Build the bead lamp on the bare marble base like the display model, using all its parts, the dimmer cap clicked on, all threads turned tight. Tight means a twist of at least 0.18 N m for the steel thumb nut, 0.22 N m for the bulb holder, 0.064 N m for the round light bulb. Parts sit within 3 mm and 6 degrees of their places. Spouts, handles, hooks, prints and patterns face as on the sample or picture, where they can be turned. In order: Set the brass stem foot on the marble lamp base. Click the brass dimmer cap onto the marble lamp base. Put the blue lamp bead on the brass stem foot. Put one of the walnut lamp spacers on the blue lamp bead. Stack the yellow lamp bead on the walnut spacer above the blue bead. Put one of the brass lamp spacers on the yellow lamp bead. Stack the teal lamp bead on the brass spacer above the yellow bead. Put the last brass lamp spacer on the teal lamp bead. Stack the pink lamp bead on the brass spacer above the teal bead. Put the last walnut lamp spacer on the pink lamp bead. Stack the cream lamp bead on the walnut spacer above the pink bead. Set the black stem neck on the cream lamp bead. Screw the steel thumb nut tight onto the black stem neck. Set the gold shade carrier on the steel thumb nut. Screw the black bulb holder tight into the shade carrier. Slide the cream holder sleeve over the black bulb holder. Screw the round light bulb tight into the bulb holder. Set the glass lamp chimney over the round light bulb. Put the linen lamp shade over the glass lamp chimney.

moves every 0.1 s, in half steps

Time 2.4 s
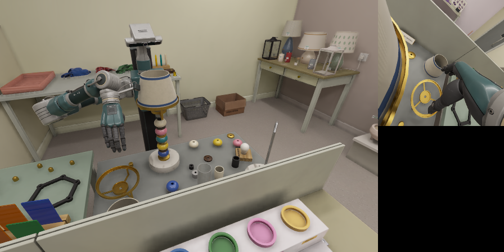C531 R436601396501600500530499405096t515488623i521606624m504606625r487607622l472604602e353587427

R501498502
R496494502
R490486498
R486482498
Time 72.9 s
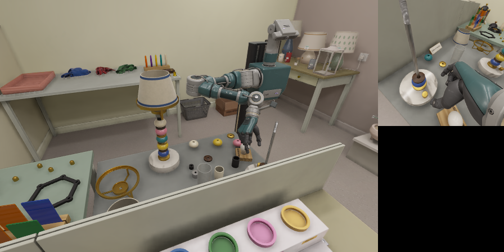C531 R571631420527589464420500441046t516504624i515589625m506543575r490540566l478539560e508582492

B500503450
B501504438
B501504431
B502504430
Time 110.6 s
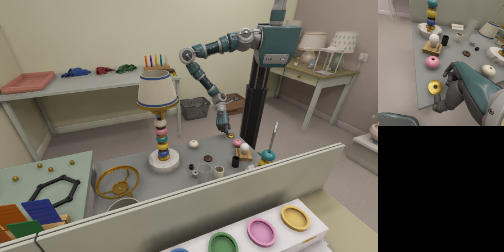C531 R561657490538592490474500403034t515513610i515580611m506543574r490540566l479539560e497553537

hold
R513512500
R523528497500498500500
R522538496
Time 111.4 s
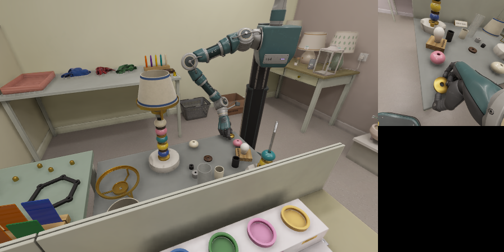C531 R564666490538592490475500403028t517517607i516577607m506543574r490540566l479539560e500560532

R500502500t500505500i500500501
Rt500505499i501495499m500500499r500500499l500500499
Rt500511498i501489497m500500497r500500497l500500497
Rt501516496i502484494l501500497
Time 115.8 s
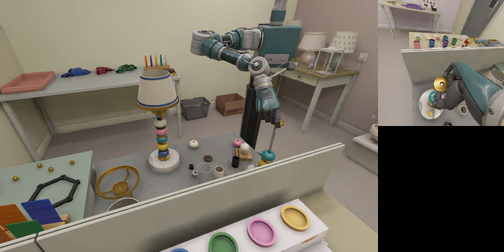C531 R583588399539591489474500403025t517520607i516575608m506545563r490543556l478542551e515529490

R504500503
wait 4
R504498503
hold
hold
R502516504
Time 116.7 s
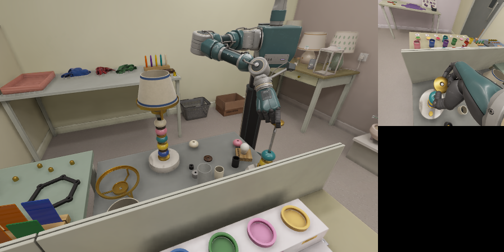C531 R583588399539591489474500403025t517520607i516575608m506545563r490543556l478542551e515530490

R502536504
R502560504
R503576501e507530492
R503590501
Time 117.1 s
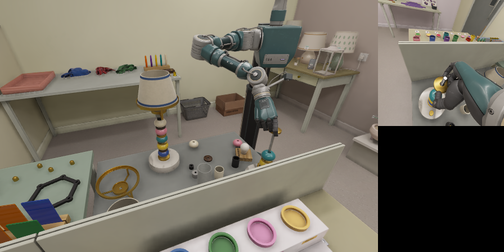C531 R583597400539591490474500403025t517520607i516575608m506545563r490543556l478542551e516535489

R504596503
R502590504
R502572504
R504550503
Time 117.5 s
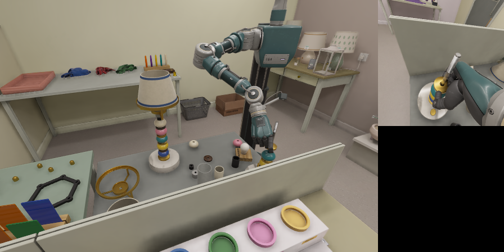C531 R583618399539591490474500403025t517520607i516575608m506545563r490543556l478542551e519545487

R502532504
R502514504
hold
hold
R503500501t501513496i502487496
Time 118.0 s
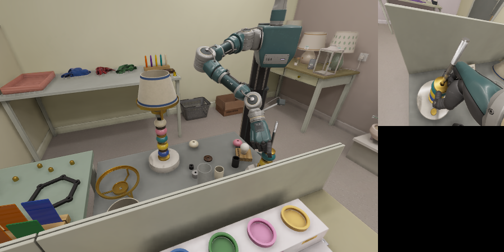C531 R583622400539591489474500403025t517520607i516575608m506545563r490543556l478542551e520548487

Rt502510501i501491502m500500501
Rt501502511i498506513m500499503r500499501l500500501
R502498504t497487518i497521517m500499506r500498504l500500502
R504502503t498472514i498528511m500498508r500496505l500499503
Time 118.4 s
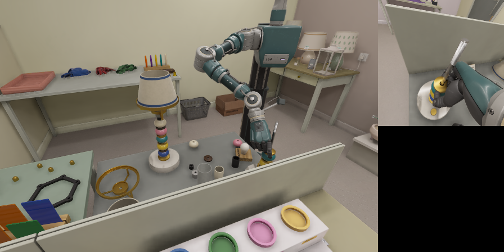C531 R583622400539591489474500403026t518520614i515579617m506545564r490543557l478542551e520548487

Rt496469505i501522503m500499508r500499505l500498504
Rt501481499m500500506r500500503l501498506
Rt500492499i502503500r500500502
Rt501497500r500500502l501499504
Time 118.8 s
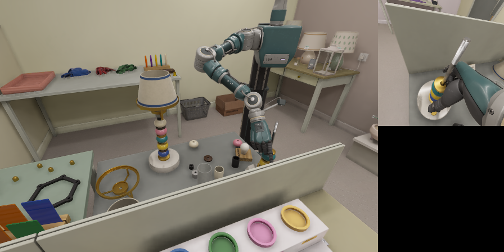C531 R583622400539591490474500403069t516490623i515605624m506544574r490541562l479539558e520548487

Rt499498500r500500502l500500502
Rr500500502
Rr500500502
R499496503
R487488506e490484507
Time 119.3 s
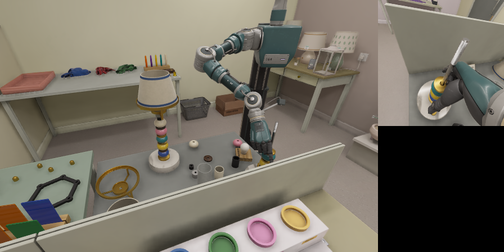C531 R582622400539591490474500403071t515488623i516604624m506544574r490540566l479539560e520548487

R472480511500502500500
R457482521500512500500
R452498535499518498500t500503501i499497501
R461522552499522498500t500508501i499491501
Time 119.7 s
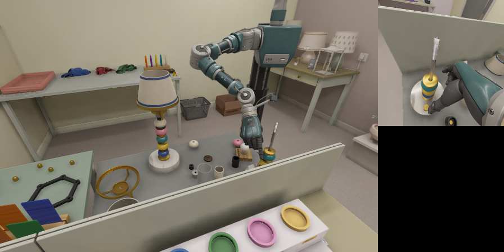C531 R573620404539591486465500406069t515489623i515602625m506544574r490540566l479539560e514546493

R474542573499522498500t500511501i499488501
R484546599499516498500t500512501i500489500e466528561
R486540616499508498500t500504500i500499500e462518572
R487534624499506498500t501514501i501489501m500500498r500500498l500500498e461514579
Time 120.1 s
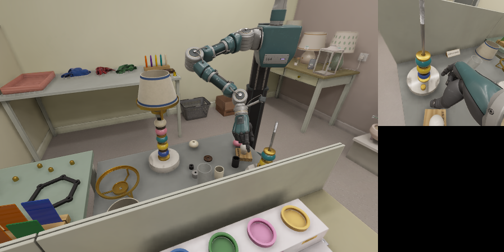C531 R570628422538590482457500410051t515501625i515591626m506544574r490540566l479539560e507551505

R487532627499508498500t500503500i500499500m500499500r500500501l501500500e467512578
R488532626499512498500t501508500i501492500m500500499r499500500l500500499e474510573
R487534624500518500500t500516499i501484499m500500497r500501498l500500498
R489540623500524500500t500502500i500499500m500500501r500500501l500500501
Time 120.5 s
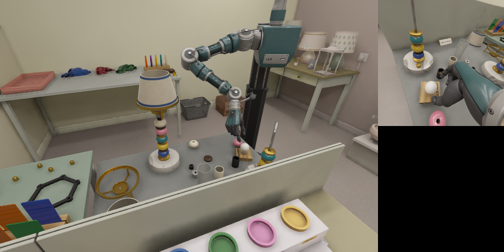C531 R566636451537590477447500415031t515515625i516577626m506544572r490541564l478539558e501554521

R488542617499528498500t500494499i500508499r500500501
R494548601499528498500i499513499
R499550579500526500500e509532509
R505548547500518500500
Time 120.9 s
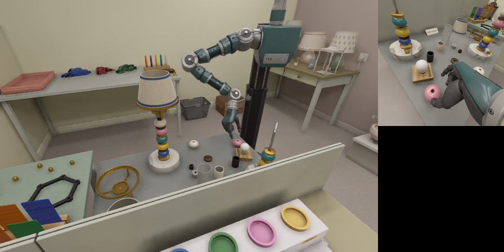C531 R564646470532590469432500427046t515505624i515589625m506543574r490540566l479539560e501560528

R507538519500510500500
R507522505
hold
hold
hold
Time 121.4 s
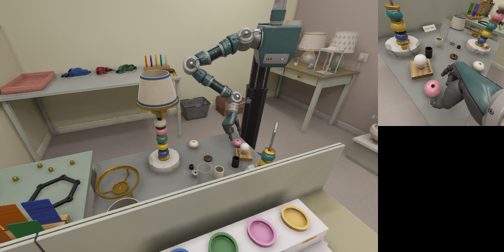C531 R565650471532590469430500429046t516504624i515589625m506543574r490540566l479539560e503564527

hold
R500498500
hold
R500500500
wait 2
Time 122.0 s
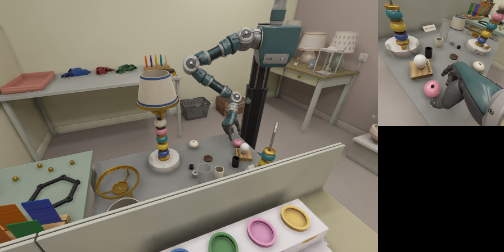C531 R565650470532590469430500429046t515504624i515589625m506543574r490540566l479539560e503564527

R503500501
R505508497
R511520495
R515530490
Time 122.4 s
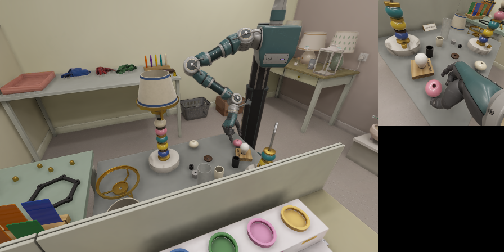C531 R566652470532590469430500429046t515505624i515589625m506543574r490540566l479539560e504565526

R516536488t499505500i500496500
R513530491t499510500i500490500
R509522496t500514500i500487500
R505510497t500512500i500487500
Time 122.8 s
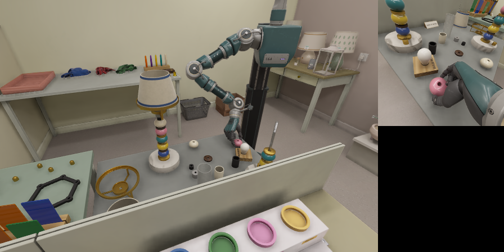C531 R568659467532590469430500429033t515513624i515580625m506543574r490540566l479539560e507570523

Rt500501500i500499500
Rt500506500i501493500m500500499r500500499l500500499
Rt500514498i502485498m500500497r500500497l501500497
Rt500520497i502480497
Rm500500497r500500497
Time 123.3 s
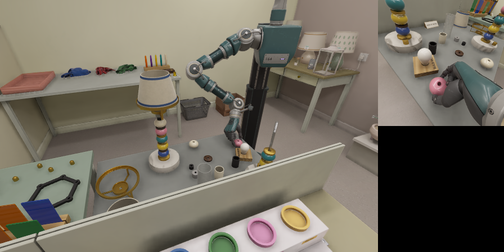C531 R568659467532590469430500429031t515514624i515579625m506543572r490540563l479539557e507571523

R501498502t501521497i502478496m500500497r500500497l501500497
R502482499m500500497e496488495
R504460494i502479496m500500497r500500497
R507430479498500501500m500500497r500500497l500500498
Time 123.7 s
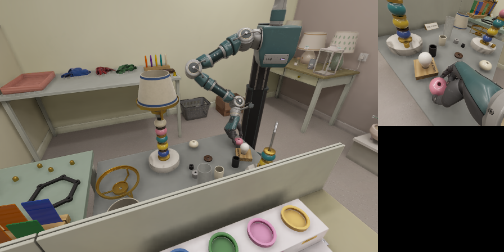C531 R568655466532590469430500429031t515514624i515578625m506543569r490540561l479539555e506569522

R512408465
R517394449m500500497r500501497l500501498e490458480
R519388435
R522386427t501521496m500500497l500501499
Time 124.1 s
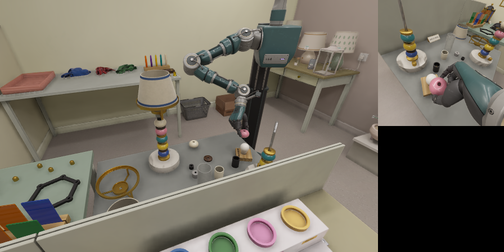C531 R571635456531589468430500429031t515514624i515578625m506544565r490541558l479540552e504561519

R521386425
R521388425500500500500m500501498r500501499l500501499e507462456
R520388423e508460454
R519390421e512460452
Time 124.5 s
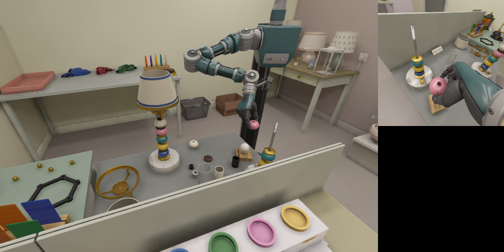C531 R576609438532590469430500429032t515514624i515578625m506544563r490542557l478541551e505553510

R520394419m500501500r499501499l500501499e517464449
R519396415e523464447
R519400411e526462445
R517404407e531462445
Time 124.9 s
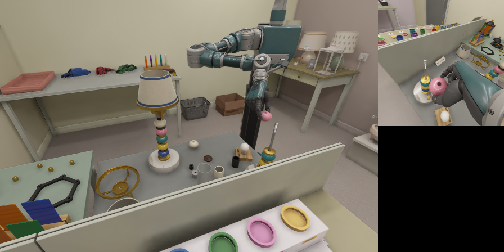C531 R579588420532590469430500429032t515514624i515578625m506545563r490542556l478542551e510546498

R517414407e537464444
R516434414
R515458426
R508490449
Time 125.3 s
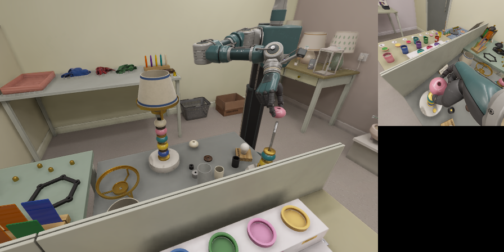C531 R582576403532590469430500429032t515514624i515578625m506545563r490542556l478542551e518540487

R506514471
R502518490
R502506499
hold
hold
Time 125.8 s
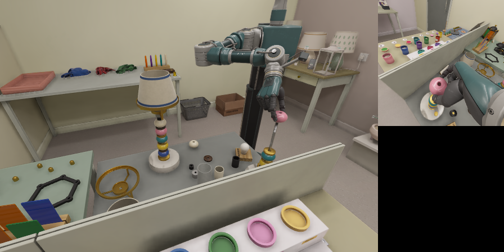C531 R582579400532589468430500429032t515514624i515578625m506545563r490542556l478542551e520542486

hold
hold
hold
R504498503
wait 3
R501500502
R499504503499500498500
R496506502
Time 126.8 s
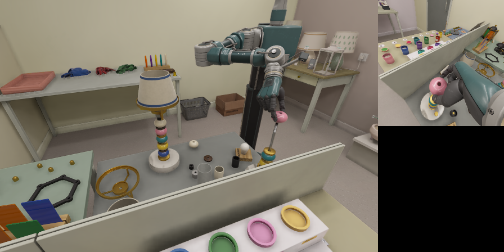C531 R582579400532589468430500429032t515514624i515578625m506545563r490542556l478542551e520542486

R499506503
R501508502
R504508503
R504506503
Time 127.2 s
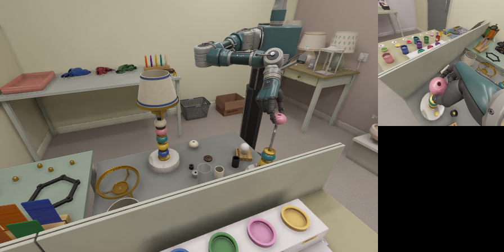C531 R581581400532589468430500429032t515514624i515578625m506545563r490542556l478542551e519543486

hold
hold
hold
R501520502
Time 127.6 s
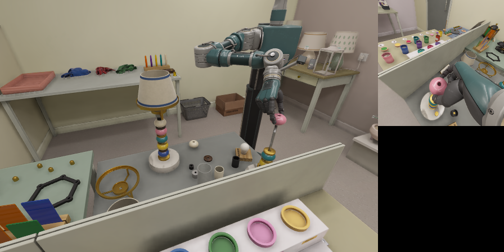C531 R581581400532589468430500429032t515514624i515578625m506545563r490542556l478542551e519543486

R501548502t500521496r500501500
R501582502e501534506
R503600501e504538505
R504604503e505542506
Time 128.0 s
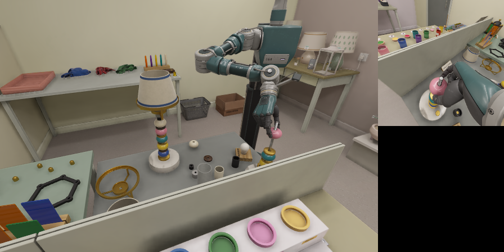C531 R581599400532589468430500429032t514514624i515578625m506545563r490543556l478542551e520549487

R502596504e509542505
R502572504
R502546504
R501522502
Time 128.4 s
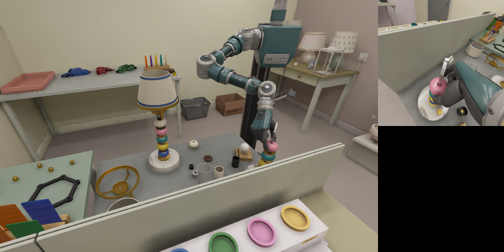C531 R581613400532589468430500429032t514514624i515578625m506545563r490543556l478542551e522556488

hold
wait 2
Rt502520497i502482497
Rt501510500i501493501m500499501
Rt501495502i500508502m500499505r500499502l500499501
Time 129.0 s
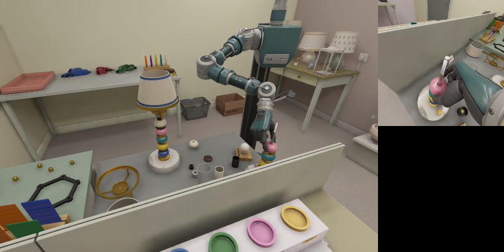C531 R581613400532589468430500429032t514515624i515579626m506545563r490543556l478542551e522557488

Rt501482501i500522500m500500507r500498506
Rt501479499i500525497m500499509r500498508l501497505
Rt501482498m500499507l501498508
Rt500487497r500499505
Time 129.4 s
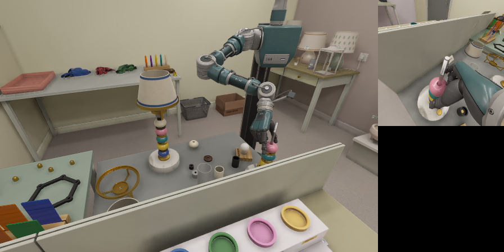C531 R581613400532589468430500429063t515495625i515603624m506543572r490541563l479539555e522557488

R504498503m500500502r500500502
Rr500500502
R495494509
R483486520
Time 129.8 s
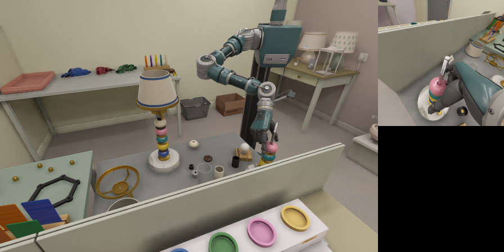C531 R581613400532589468430500429071t515488623i515606624m506543574r490541566l479539559e521557488

R459490535t500510502i500495502
R439504552t500516502i500489502
R422532563t500515499i500489501e444494572
R415562564t500511495i500488498e448498577
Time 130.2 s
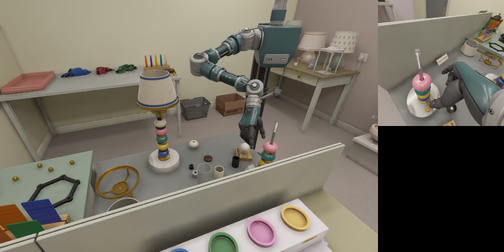C531 R569614410532589468429500429052t515502625i515595626m506543574r490541566l479539559e512555499

R414580560t500509489i500490492e457504575
R413584558t500505492i500488486e465508573
R408578563498500501500i500496493e467502574
R401568566t500503494i500497493e468492576
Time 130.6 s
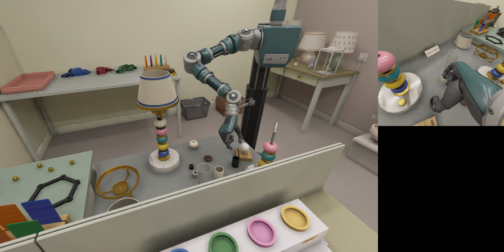C531 R550631422532589468430500429037t515510615i515581614m506543574r490541566l479539559e504556514

R399564567t500506495i500498500m500500499r500500499e473490571
R400566565t500502496i500498497m500501500r500499500e479490562
R408570558m500501500
R424570549m500500501
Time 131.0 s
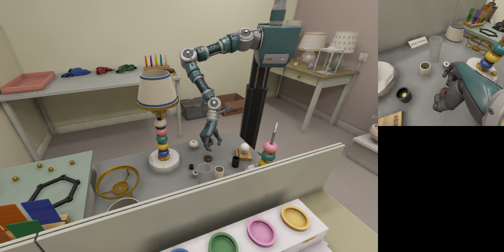C531 R529645435532589467430499429033t515513610i515580612m506544574r490540566l479539559e500554527

R447564533i500501499
R474552515r500501500
R493536504
R502516499500500500500
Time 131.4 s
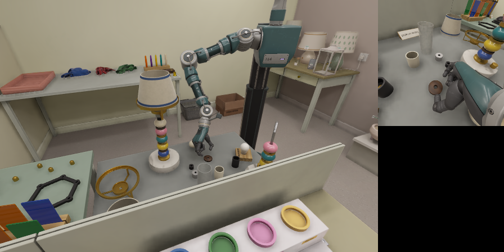C531 R522657439532589468430500429034t515513610i515581611m506544575r490540566l479539559e501559528

hold
hold
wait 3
R502498499
hold
